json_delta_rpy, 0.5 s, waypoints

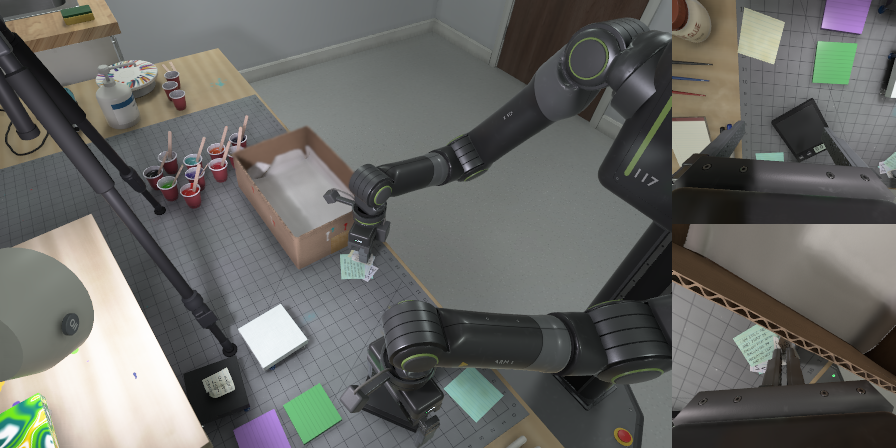R 435 -377 17, 2 1 -100, -80 -60 -2, 6. L 597 -44 119, 0 0 -100, 0 -100 0, 110. Camera 806 135 802, -34 -59 -73, -86 50 0

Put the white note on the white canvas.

{"right": {"position": {"x": 0.4, "y": 0.4, "z": 22.8}, "grip": 0.01}, "left": {"position": {"x": -0.1, "y": 0.1, "z": 0.0}}}
